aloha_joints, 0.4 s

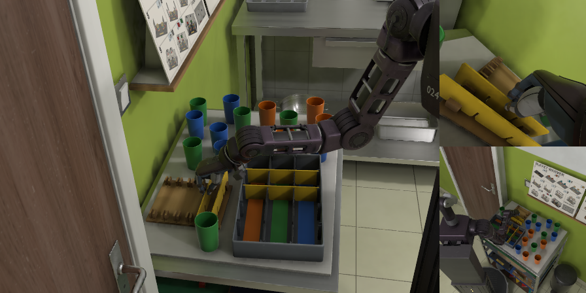R joints 11 12 12 87 -11 -60 29, 509 -353 61, 9 -8 -99, 79 -61 12, 0, tips 12 36 104, 19 45 105, 5 46 105, -8 33 51, -17 33 47. Torso joints 851. Base. Camera 853 618 934, -30 -76 -58, -91 42 -7
[0.187, 0.201, 0.204, 1.512, -0.198, -1.048, 0.510, 0.00, 0.012, 0.036, 0.104, 0.019, 0.045, 0.105, 0.005, 0.046, 0.105, -0.008, 0.033, 0.051, -0.017, 0.033, 0.047, 0.851, 0.000, 0.000, 0.000]

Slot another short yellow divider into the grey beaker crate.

[0.188, 0.202, 0.205, 1.527, -0.195, -1.063, 0.505, 0.00, 0.018, 0.069, 0.083, 0.016, 0.026, 0.096, 0.004, 0.029, 0.094, -0.008, 0.033, 0.049, -0.017, 0.033, 0.044, 0.851, 0.000, 0.000, 0.000]
